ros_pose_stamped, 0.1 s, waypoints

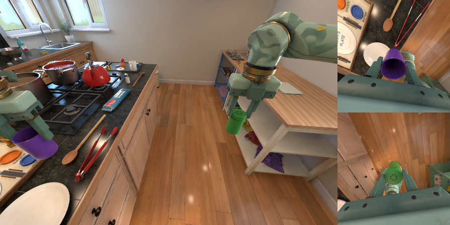R 408 -294 248, -1 0 -100, -35 -94 1, 45. L 409 296 249, -1 0 -100, 1 -100 0, 59. Base. Head -10 39. Camera 140 -16 503, 76 -13 -63, -17 -98 0
right_pose: {position: {x: 0.4081, y: -0.2936, z: 0.2481}, orientation: {x: 0.984, y: -0.178, z: -0.002, w: 0.002}}
right_gripper: {position: 0.0455}
left_pose: {position: {x: 0.4091, y: 0.2956, z: 0.2489}, orientation: {x: 1.000, y: 0.005, z: -0.004, w: 0.001}}
left_gripper: {position: 0.0589}
base: {forward: 0.0000, left: 0.0000, turn_left: 0.000}
head: {pan: -0.174, tilt: 0.681}

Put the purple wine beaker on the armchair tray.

right_pose: {position: {x: 0.4081, y: -0.2930, z: 0.2495}, orientation: {x: 0.984, y: -0.178, z: -0.002, w: 0.003}}
right_gripper: {position: 0.0356}
left_pose: {position: {x: 0.4091, y: 0.2964, z: 0.2485}, orientation: {x: 1.000, y: 0.005, z: -0.004, w: 0.002}}
left_gripper: {position: 0.0540}
base: {forward: -0.0291, left: 0.0076, turn_left: -0.018}
